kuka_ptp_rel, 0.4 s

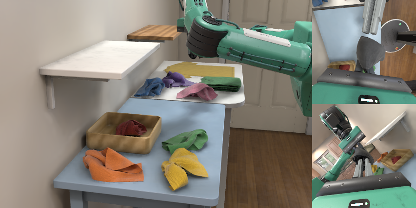R joints 83 66 -86 126 22 18 96, 510 -102 1096, 25 96 13, 84 -15 -52, 8. L joints 103 16 -77 93 106 -101 -24, 530 -19 1085, -2 -8 -100, -97 25 0, 8. Torso joints 536. Base. Camera 376 1408 1328, 19 -93 -31, -98 -21 1

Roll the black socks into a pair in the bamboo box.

R: PTP_REL {A1 0.03, A2 0.65, A3 -0.18, A4 0.11, A5 -0.18, A6 0.57, A7 0.15}
R: GRIP(9.0)
L: PTP_REL {A1 0.24, A2 2.14, A3 -0.56, A4 0.83, A5 0.40, A6 0.17, A7 -1.33}
L: GRIP(5.3)
